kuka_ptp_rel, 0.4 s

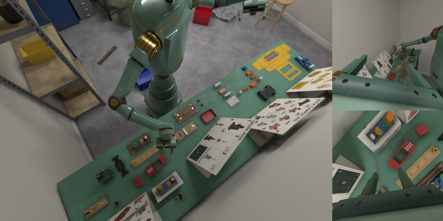R joints -16 66 8 101 66 -85 -83, 364 -597 152, 24 -36 -90, -86 -51 -3, 53. L joints 36 57 -6 103 -68 83 -96, 438 248 520, 17 -98 -7, -93 -14 -34, 110. Torso joints 434. Base. Camera 398 -698 1092, -17 34 -93, 87 49 2

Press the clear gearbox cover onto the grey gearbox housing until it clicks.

R: PTP_REL {A1 -13.41, A2 -2.71, A3 11.58, A4 6.83, A5 0.90, A6 -9.55, A7 19.96}
R: GRIP(39.6)
